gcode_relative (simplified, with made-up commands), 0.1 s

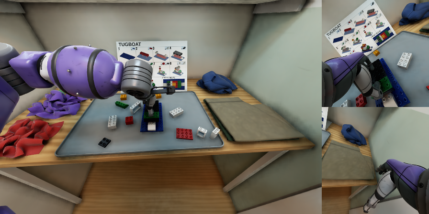R 513 -335 165, 0 0 -100, 99 -14 0, 96, tips 15 -12 123, 21 106 124, 4 106 125, -13 107 122. L 522 191 66, 5 0 -100, -92 -38 -5, 25, tips 17 -19 107, 17 -75 108, 6 -43 71, -10 -42 62. Base. Head 21 39. Camera 205 30 367, 72 27 -64, 35 -94 0

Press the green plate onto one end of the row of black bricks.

T2 G91 G1 X0.4 Y0.1 Z-3.4 A0.2 B0.1 C0.0 S24.9
T2 M100 (thumb) -1.0 0.4 -0.9
